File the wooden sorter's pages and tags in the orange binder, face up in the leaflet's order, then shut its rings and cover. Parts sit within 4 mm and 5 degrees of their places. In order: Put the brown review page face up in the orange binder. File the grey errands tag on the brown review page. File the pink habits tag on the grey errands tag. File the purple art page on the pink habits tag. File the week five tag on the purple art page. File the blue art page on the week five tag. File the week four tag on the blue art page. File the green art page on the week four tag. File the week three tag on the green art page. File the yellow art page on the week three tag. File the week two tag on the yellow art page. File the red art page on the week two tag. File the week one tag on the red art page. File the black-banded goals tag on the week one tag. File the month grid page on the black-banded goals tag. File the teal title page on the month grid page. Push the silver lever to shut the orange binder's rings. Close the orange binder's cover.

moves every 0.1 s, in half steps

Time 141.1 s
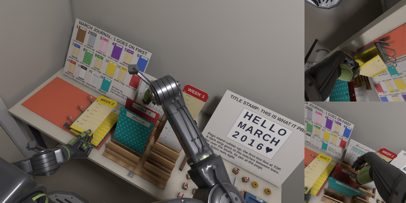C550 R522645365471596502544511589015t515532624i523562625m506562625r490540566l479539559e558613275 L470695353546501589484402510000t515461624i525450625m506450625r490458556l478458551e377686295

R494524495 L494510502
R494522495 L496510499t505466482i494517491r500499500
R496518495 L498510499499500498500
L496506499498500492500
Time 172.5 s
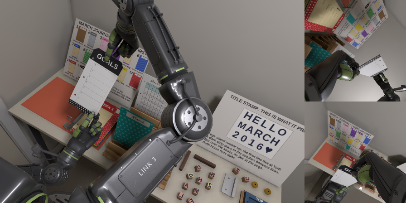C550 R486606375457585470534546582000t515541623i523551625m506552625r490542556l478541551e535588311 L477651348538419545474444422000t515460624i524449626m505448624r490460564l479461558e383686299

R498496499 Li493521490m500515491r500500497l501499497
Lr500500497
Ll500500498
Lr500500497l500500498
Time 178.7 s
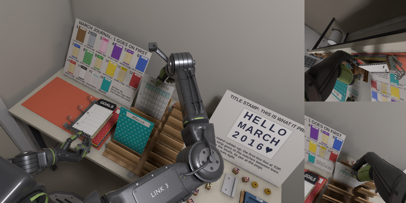C550 R536644394472596503544510589000t515538625i524552626m507553626r491540566l479539559e549610296 L466693347544500590445421527031t515476625i525431625m502430625r490459560l478459554e362683296

R498496501t503528486i496484493m499488492r500500497l500500497 L498438494511498501500i499499500m503500500r500501505l500500503
R499492502t505537480i494480491m498484491l501500497 L504446501524496503500t500499500m503502500
R499474502t505535480m498485491r500500497 L504460501533494507500l500500502
R499448502502498499500t504536480m496486492r500500497l501501498 L504472501535492506500r500500502
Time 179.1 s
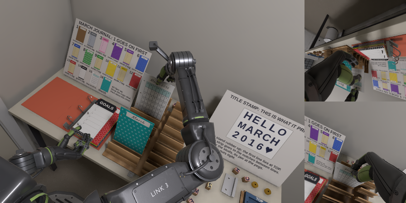C550 R536643394472596503544511589000t516540624i526551626m508551624r490540563l479539557e549609297 L466682347542491590446418517032t515477624i524430625m505430625r490460564l478460557e365684293

R498426501506498498500i493480490l500500498 L506478498535492506500
R498410499507500496500t506535481r500500497l500500498e497458505 L504478499535494506500l500500501
R496398495509500495500r500500497l500500498e499452498 L504480501535494506500
R494396493511500495500 L505480503535494506500
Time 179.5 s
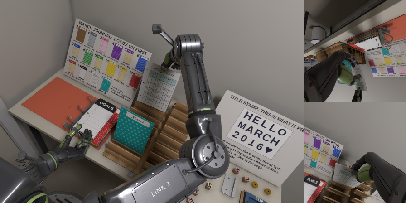C550 R536623394474596508544505590000t515541624i524551626m507552624r490540560l479540554e549601297 L468676346538466586450414488031t515476624i524430625m506430625r490460566l478460559e368684290

R491398490511500495500t506535480r500501498l500501498 L505478503533492507500l501501501
R483402486509500495500 L504478501533492507500
R466410483504500501500 L504478501535494506500
R441426477494500508500r499501499l500501499 L505478503535494504500e510508528
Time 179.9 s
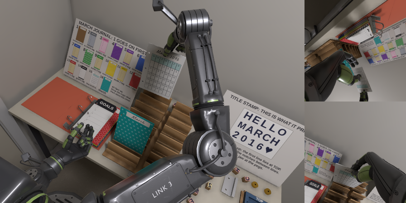C550 R534605392476596514544498590000t515541624i524551626m508552624r491541558l479541552e548593297 L469671347536449578455417466031t515476624i524430625m506430625r490460566l479461560e371684292

R422446475486500515500e478462517 L505478503535494504500
R413466473480500518500e476468519 L505478503535494506500
R409476472478498519500r500501499 L503478503535494506500
R406482471478498519500 L505478503533494507500
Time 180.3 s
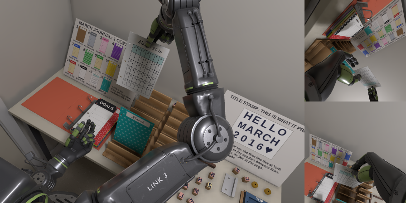C550 R514595386464593502543515589000t515541624i524551626m508552624r490541557l478542552e543586301 L471665347536429561461430441031t515476624i524430625m506430625r490460566l479461560e373686298

R406492471478498519500 L505478503533492507500
R406510471476498519500 L505476503535492506500
R412530471478498519500 L503478503531494506500
R419548473480498518500 L501484504524496503500
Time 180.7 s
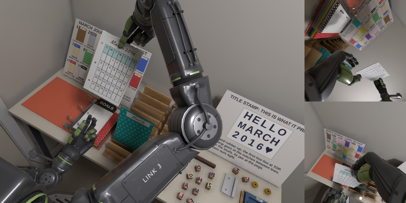C550 R494597380451586487538535586000t515541624i524551626m508552624r490542556l478542551e538587307 L472660347536418543467445423031t515476624i524430625m506430625r490460566l479461560e376686304

R433550478484500515500e499528511 L501490502515498502500
R454538484489500512500e500518506
R474520489
R488508495
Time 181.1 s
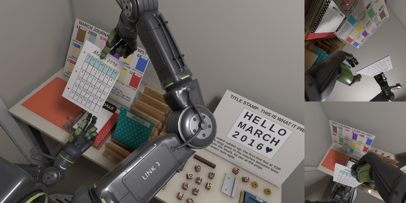C550 R483605376444580479534545582000t515541624i524551626m508552625r490542556l478542551e538591308 L473659347537415538468450419031t515476624i524430625m506430625r490460566l479461560e377686306

Rt507535480r500501499l500500499
R498498499498500501500
hold
L498498499
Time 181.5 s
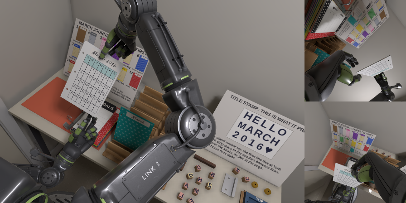C550 R483606376443580479534546582000t515541624i524551626m508552625r490543556l478542551e538591309 L473659347537415538468450419031t515476624i524430625m506430625r490460566l479461560e377686306

L506492505501498502500t500495500i500504500m500504500
L517484516503492503500
L521476523503490503500t500495500i500504500m500504500
L519468522503490503500t500495500i500504500m500504500
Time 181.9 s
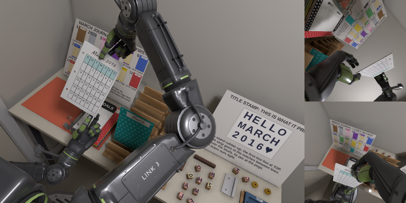C550 R483606376443580479534546582000t515541624i524551626m508552625r490543556l478542551e538591309 L476656350537415539473451417023t515471624i524434625m506434625r490460566l479461560e381686306

L512468513501492504500t500496500i500504500m500504500
L506476507501496502500t500496500i500504500m500504500
L501486504t500496500i500505500m500504500
L499492502t500496500i500505500m500504500
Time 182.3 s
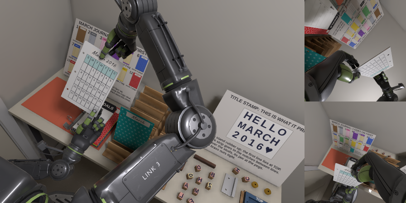C550 R483606376443580479534546582000t515541624i524551626m508552625r490543556l478542551e538591309 L478652353537416539477451416014t515467624i524438625m506438625r490460566l479461560e385686305

Lt500495500i500505500m500504500
Lt500495500i500505500m500504500
Lt500495500i500505500m500504500
Rt508535480 Lt500495500i500505500m500504500
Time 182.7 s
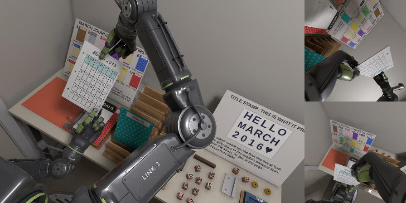C550 R483606376443580479534546582000t515541624i524550626m508552625r490543556l478542551e538591309 L478651353537416539477451416003t515462625i524444625m506443625r490460566l479461560e385686305

Lt500495500i500505500m500505500
R498498499 Lt500499500i500501500m500505500
Lt501490496i498504498m500503498l500500499
R498498499 Lt503476489i497510495m499508494r500500498l500500498
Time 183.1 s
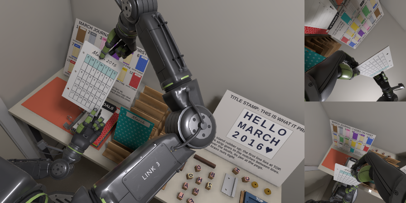C550 R483606376443580479534546582000t515541624i524550626m508552625r490543556l478542551e538591309 L478651353537416539477451416000t515461625i524447626m506447626r490460566l479461560e385686305

Lt505464481i496516492m499513491r500500497l500500497
Lt505463479i495519491m499516490l501500497
Lt505465480i494518491r500500497
Lt504464480r500500497l501499497
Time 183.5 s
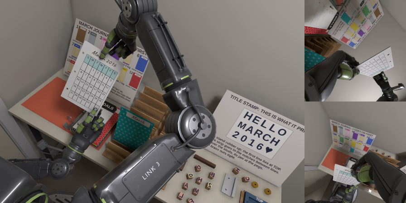C550 R483606376443580479534546582000t515541624i524550626m508552625r490543556l478542551e538591309 L478651353537416539477451416000t515458624i526448625m506447624r490460563l479461556e385686305

hold
R498498499t504519492i497490496m498492496 Lt505465480r500500497l500500498
R495500497t499500500i500499500m500499500 L497502497r500500497l500500498
R494504495t500498500i500502500m500502500 L496504495
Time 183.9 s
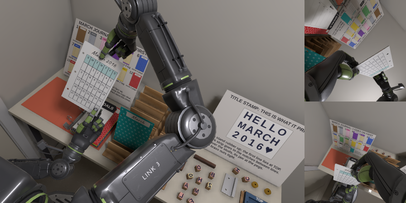C550 R483606376443580479534546582000t515540624i525551626m507553625r490543556l478542551e538592309 L478651353537416539477451416000t515458624i524447625m505447624r491460560l479460554e385686305

R494506495t500496500i501507501m501504500 L494506495
R501496498t501492500i500511500m500509500r500499502l500499501 L491512492r499499499l500499499
R511480503t501492500i501514499r500498506l501498505 L488524487498500501500
R528484496503500497500t500495500i499508498m499505500r500499504l501499504 L487532485488500501500
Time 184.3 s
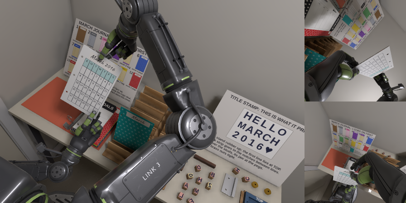C550 R484605376443580479534546582013t515532624i524559626m508560625r490542558l478540552e538591308 L477655351537416540477450416000t515458624i524447625m505447624r490460558l479459552e383686305

R546512480509500489500t500499500r500497504l501498504 L492534488476500503500r500499499l500499499
R559540466513500486500t500501500i499500500r500499505l500499504 L499530490468502503500
R561558457514500485500m499500500 L504528491463502502500e502498458
R557566454514500483500l500501503 L502528493463502502500i495519491r500499499
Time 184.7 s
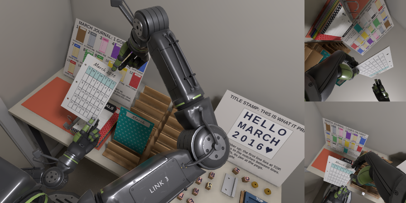C550 R494611372450585485538537585016t515531624i524563625m507562625r490540563l478539557e548596298 L476662350539426555477435428000t515458624i524447625m505447624r490459557l478459551e382686296

R554568455513500482500r500500502l501500502 L501526496463502502500
R552568456514500483500 L499526496463502502500e508496469
R552568456514500483500r500500501 L498526494463500502500i497520490r500498499e507498490
R550570456514500483500 L500526494464500504500e507500502
